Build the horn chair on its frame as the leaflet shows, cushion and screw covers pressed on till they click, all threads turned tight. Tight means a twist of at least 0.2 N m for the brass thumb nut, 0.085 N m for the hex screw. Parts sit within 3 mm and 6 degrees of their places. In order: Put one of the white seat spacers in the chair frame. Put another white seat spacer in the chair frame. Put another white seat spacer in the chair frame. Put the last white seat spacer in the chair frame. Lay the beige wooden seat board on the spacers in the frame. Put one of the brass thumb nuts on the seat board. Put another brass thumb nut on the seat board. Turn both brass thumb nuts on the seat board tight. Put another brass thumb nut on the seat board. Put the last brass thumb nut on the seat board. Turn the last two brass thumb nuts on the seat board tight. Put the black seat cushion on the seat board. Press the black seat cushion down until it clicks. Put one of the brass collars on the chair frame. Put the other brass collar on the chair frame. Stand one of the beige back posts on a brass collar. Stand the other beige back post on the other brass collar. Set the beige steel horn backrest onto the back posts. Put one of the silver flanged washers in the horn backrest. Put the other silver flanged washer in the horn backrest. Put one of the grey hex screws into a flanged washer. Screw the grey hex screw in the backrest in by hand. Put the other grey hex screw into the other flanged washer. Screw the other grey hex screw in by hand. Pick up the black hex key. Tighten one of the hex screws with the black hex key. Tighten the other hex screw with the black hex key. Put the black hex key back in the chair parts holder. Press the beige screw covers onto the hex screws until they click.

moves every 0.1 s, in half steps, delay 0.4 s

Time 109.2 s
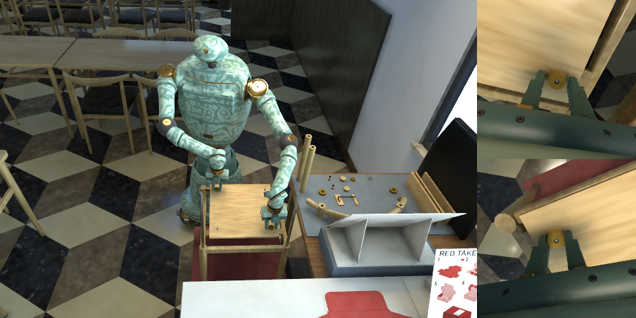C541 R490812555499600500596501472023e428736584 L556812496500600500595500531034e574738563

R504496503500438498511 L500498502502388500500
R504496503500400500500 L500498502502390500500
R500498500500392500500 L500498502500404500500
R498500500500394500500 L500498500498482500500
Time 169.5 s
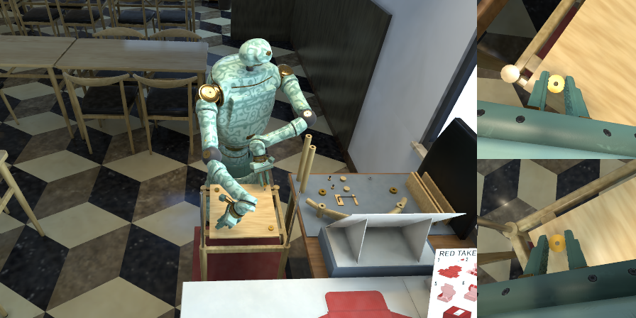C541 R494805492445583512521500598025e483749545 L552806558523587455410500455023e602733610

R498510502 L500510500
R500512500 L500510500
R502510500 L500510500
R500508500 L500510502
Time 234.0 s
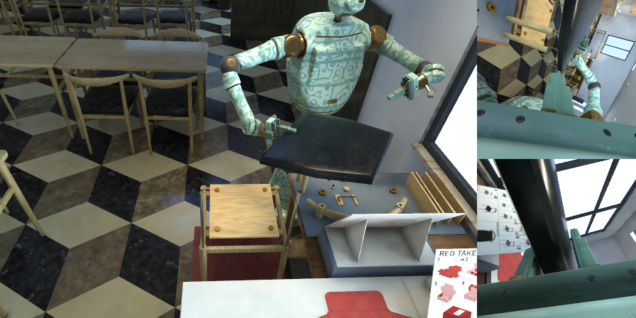C541 R573707534581481444485402511041e501665607 L679685579415547476455412488000e753682655

hold
hold
R504494503 L499498504
hold
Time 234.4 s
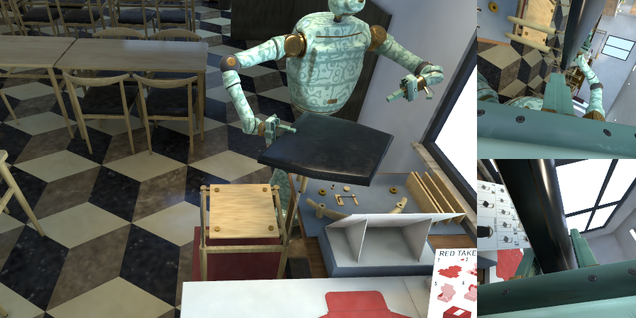C541 R573706533581481444485402511041e501664607 L679685579415547476455412488000e753682655

L499498504
hold
hold
hold
B500494491
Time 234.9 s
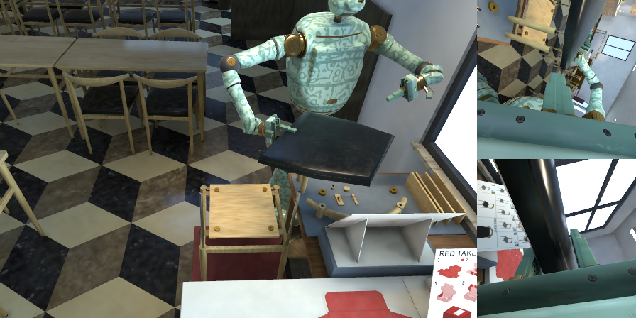C541 R573706533581481444485402511041e501664607 L679685579415547476455412487000e753682656

B500485475
B500476459
B500469447
R494496501 B500464438
B499462435
B499463437
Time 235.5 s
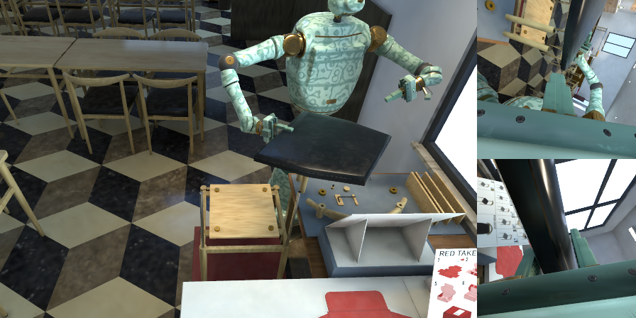C541 R564706535578482440486402512041e491665613 L672685576414546481455411490000e747682645

B500468445
B500475457
B500484473
hold
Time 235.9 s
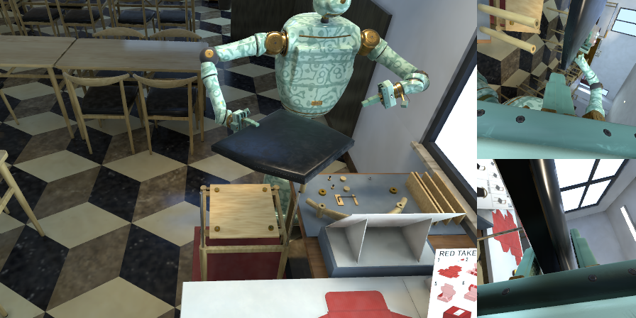C541 R524706544565481427488402514041e468664635 L638685564412547497453412498000e725682618

hold
hold
hold
hold
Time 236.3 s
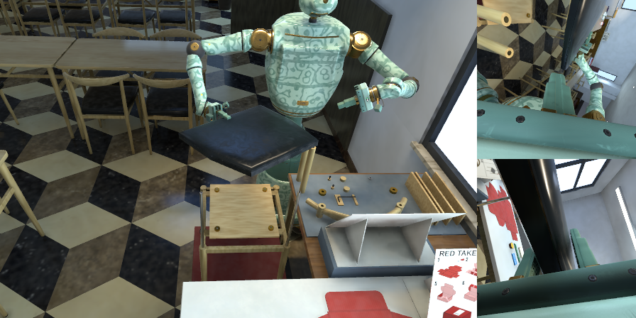C541 R501706553557481420489402515041e459664647 L617685561412547507453412504000e713682607

hold
hold
R504498501500500500500
R500506500e500508500 L500506502e496514499
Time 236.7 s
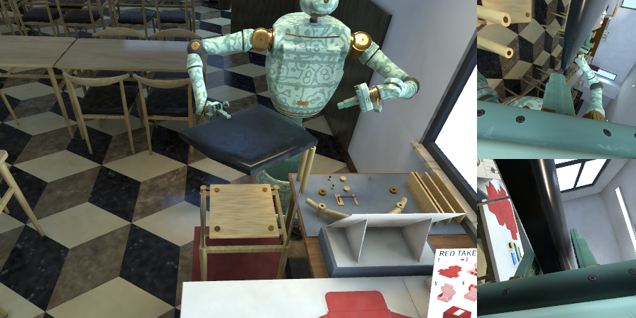C541 R503706553557481420489402515041e459664647 L618685561412547507453412503000e713682607

R498516502e500528500 L500520502e490540499
R500532502e502548498 L500536500e488560498
R502546500e503554496 L500550498e490566499
R502550500e503558494 L500554500e492566501
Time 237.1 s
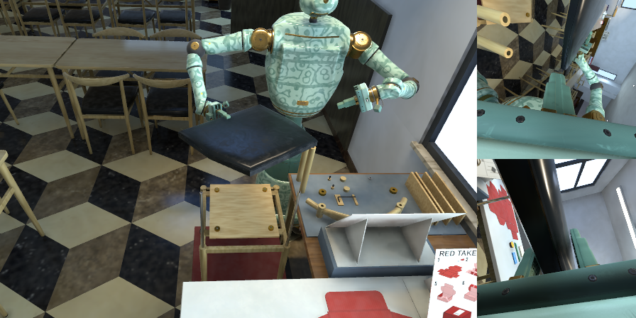C541 R503707553557485420492401513041e459664647 L618685561412547507453412504000e713683607

R502542500e501552496 L502546502e494558499
R502534502e500546498 L502538502e496552497
R502528502e500540498 L500534502e497548495
R502518502e498532498 L500522502e499538492
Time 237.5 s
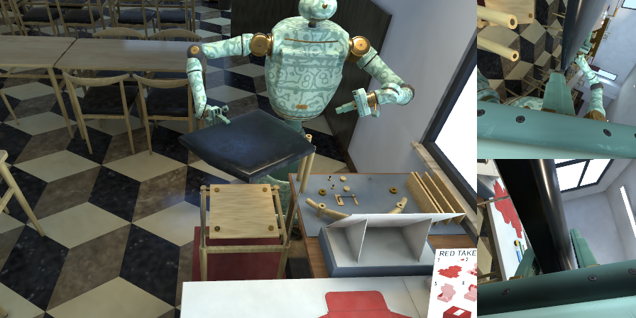C541 R503716553557484420491401513041e459674646 L618695560412547507453412503000e711697607

Le499520494
L502498502
hold
R502496502
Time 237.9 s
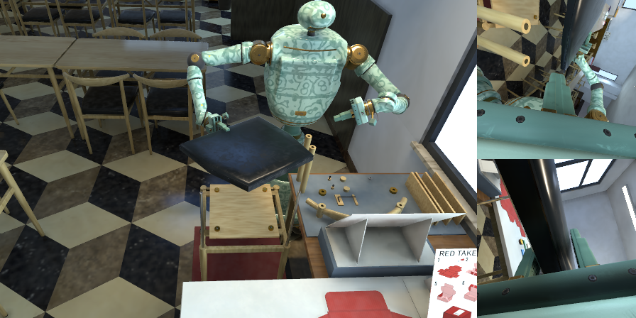C541 R503724553557484420491401513041e459681646 L618703560412547507453412503000e710707606

hold
R505504505
R513526520496502497500
R521550535496506497500
